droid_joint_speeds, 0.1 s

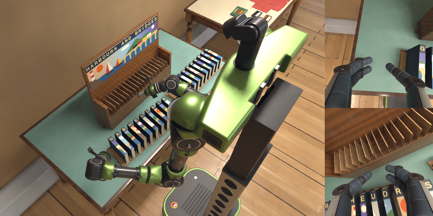R joints -13 -5 113 33 -53 103, 576 -73 219, 63 1 -77, -27 -94 -23, 30, tips 0 -24 146, 12 23 147, -12 23 147. L joints 41 1 108 51 -109 55, 481 396 182, 50 0 -86, -1 -100 0, 30, tips 0 24 145, 12 -23 147, -12 -23 147. Torso joints 717. Base. Camera -166 666 1480, 37 -46 -80, -78 -63 0

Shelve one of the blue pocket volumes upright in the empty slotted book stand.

[-0.10, 0.13, -0.17, -0.12, -0.65, 0.20, 0.76, 0.000, 0.000, 0.000, 0.000, 0.000, 0.000, 0.000, 0.000, 0.000, 0.00, 0.00, 0.00, 0.00, 0.00, 0.00, 0.76, 0.000, 0.000, 0.000, 0.000, 0.000, 0.000, 0.000, 0.000, 0.000, 0.000, 0.000, 0.000, 0.00]
